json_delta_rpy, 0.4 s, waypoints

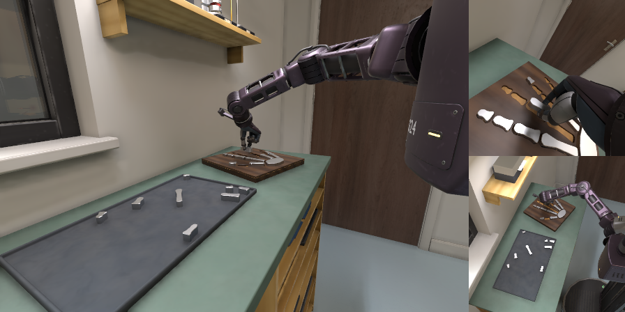R 497 -512 64, 16 -6 -99, -39 -92 0, 2, tips 13 29 104, 13 51 105, 6 37 58, -9 34 52, -18 34 47. Base. Camera 229 302 260, 35 -90 -26, -93 -36 -2

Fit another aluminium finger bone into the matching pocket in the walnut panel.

{"arm": {"position": {"x": -1.9, "y": -5.4, "z": -7.9}, "rotation": {"roll": 0.1, "pitch": 0.0, "yaw": -3.3}, "grip": 0.01, "thumb": {"thumb_x": 0.2, "thumb_y": 3.2, "thumb_z": -0.2}, "index": {"index_x": 0.3, "index_y": -3.4, "index_z": -1.0}, "middle": {"middle_x": -0.1, "middle_y": -0.2, "middle_z": 0.3}, "ring": {"ring_x": -0.2, "ring_y": 0.2, "ring_z": 0.0}, "little": {"little_x": 0.3, "little_y": 0.0, "little_z": -0.1}}, "base": {"forward": 0.0, "left": 0.1, "turn_left": 0.0}}
